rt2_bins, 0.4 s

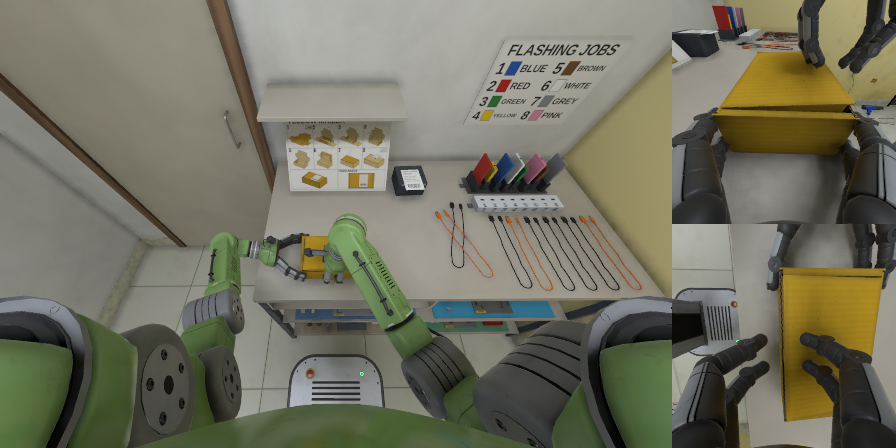R 407 18 92, 10 18 -98, 99 2 10, 35, tips 18 -25 146, 18 26 147, -18 30 148, -18 -26 147. L 474 114 37, 2 -94 -34, -100 -2 0, 126, tips 18 77 144, 18 -74 146, -18 -73 147, -18 75 146. Base. Head 0 56. Camera 103 1 794, 56 0 -83, 0 -100 0

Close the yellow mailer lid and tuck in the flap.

0 125 128 122 127 163 128 183 128 128 128 128 128 128 128 127 127 128 128 128 128 128 128 128 128 128 7 127 129 127 128 125 127 128 123 126 128 133 126 128 128 128 128 128
